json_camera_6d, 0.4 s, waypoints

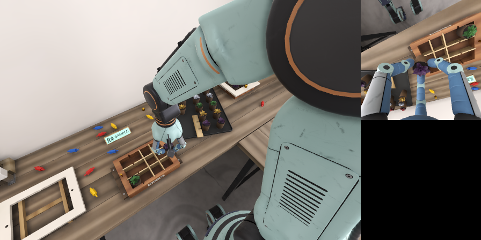R -42 94 603, 0 63 78, -94 -26 21, 32, tips 0 -25 147, 21 13 147, -20 12 146. Base. Camera 657, 0 -63 -78
{"arm": {"position": [-0.042, 0.094, 0.603], "rotation": [-0.337, 0.732, -0.592, -0.942, -0.265, 0.209], "gripper": 0.032, "thumb": [0.000, -0.025, 0.147], "index": [0.021, 0.013, 0.147], "middle": [-0.020, 0.012, 0.146]}, "base": [0.000, 0.000, 0.000]}

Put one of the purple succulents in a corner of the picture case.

{"arm": {"position": [-0.053, 0.125, 0.614], "rotation": [-0.194, 0.760, -0.621, -0.981, -0.151, 0.122], "gripper": 0.017, "thumb": [0.000, -0.017, 0.144], "index": [0.013, 0.007, 0.143], "middle": [-0.013, 0.008, 0.143]}, "base": [0.000, 0.000, 0.000]}
